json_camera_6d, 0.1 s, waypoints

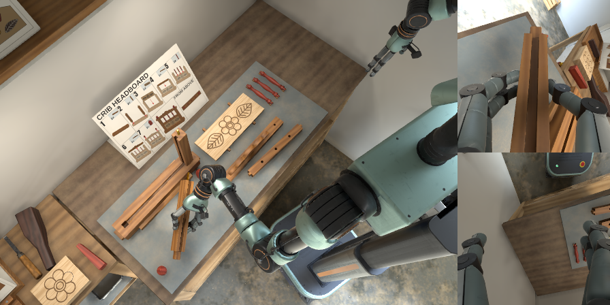R 550 -319 1281, 0 36 93, -83 52 -20, 126, tips 0 -75 146, 12 74 147, -12 74 147. L -167 264 1304, -48 81 33, -78 -23 -58, 30, tips 0 23 145, 12 -24 146, -12 -24 146. Base. Camera 1415, 0 -36 -93
{"right": {"position": [0.550, -0.319, 1.281], "rotation": [0.561, 0.771, -0.301, -0.828, 0.522, -0.205], "gripper": 0.126, "thumb": [0.000, -0.075, 0.146], "index": [0.012, 0.074, 0.147], "middle": [-0.012, 0.074, 0.147]}, "left": {"position": [-0.167, 0.264, 1.304], "rotation": [0.395, 0.542, -0.742, -0.781, -0.227, -0.582], "gripper": 0.030, "thumb": [0.000, 0.023, 0.145], "index": [0.012, -0.024, 0.146], "middle": [-0.012, -0.024, 0.146]}, "base": [0.000, 0.000, 0.000]}

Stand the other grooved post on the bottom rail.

{"right": {"position": [0.550, -0.319, 1.281], "rotation": [0.561, 0.771, -0.301, -0.828, 0.522, -0.204], "gripper": 0.126, "thumb": [0.000, -0.075, 0.146], "index": [0.012, 0.074, 0.147], "middle": [-0.012, 0.074, 0.147]}, "left": {"position": [-0.220, 0.253, 1.285], "rotation": [0.723, 0.573, -0.387, -0.514, 0.072, -0.855], "gripper": 0.015, "thumb": [0.000, -0.001, 0.135], "index": [0.012, -0.004, 0.139], "middle": [-0.012, -0.004, 0.139]}, "base": [0.000, 0.000, 0.000]}
